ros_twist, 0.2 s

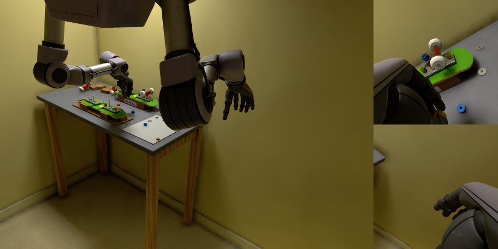R 306 -329 1006, 0 0 -100, 100 0 0, 96, tips 15 -12 123, 26 105 124, 5 106 125, -16 106 122, -40 102 103. L 372 292 892, 0 0 -100, -97 -22 0, 5, tips 15 -36 124, 21 -56 125, 5 -55 125, -12 -43 56, -28 -40 51. Base. Camera -515 -654 1348, 77 48 -43, 56 -82 8

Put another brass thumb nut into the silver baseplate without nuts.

right_twist: {linear: {x: 0.000, y: 0.000, z: 0.000}, angular: {x: 0.00, y: 0.00, z: 0.00}}
right_gripper: {position: 0.096}
right_thumb: {thumb_x: 0.000, thumb_y: 0.000, thumb_z: 0.000}
right_index: {index_x: 0.000, index_y: 0.000, index_z: 0.000}
right_middle: {middle_x: 0.000, middle_y: 0.000, middle_z: 0.000}
right_ring: {ring_x: 0.000, ring_y: 0.000, ring_z: 0.000}
right_little: {little_x: 0.000, little_y: 0.000, little_z: 0.000}
left_twist: {linear: {x: 0.000, y: 0.000, z: 0.000}, angular: {x: 0.00, y: 0.00, z: 0.00}}
left_gripper: {position: 0.000}
left_thumb: {thumb_x: 0.000, thumb_y: 0.000, thumb_z: 0.000}
left_index: {index_x: 0.000, index_y: 0.000, index_z: 0.000}
left_middle: {middle_x: 0.000, middle_y: 0.000, middle_z: 0.000}
left_ring: {ring_x: 0.000, ring_y: 0.000, ring_z: 0.000}
left_little: {little_x: 0.000, little_y: 0.000, little_z: 0.000}
cmd_vel: {linear: {x: -0.033, y: 0.259}, angular: {z: -0.01}}
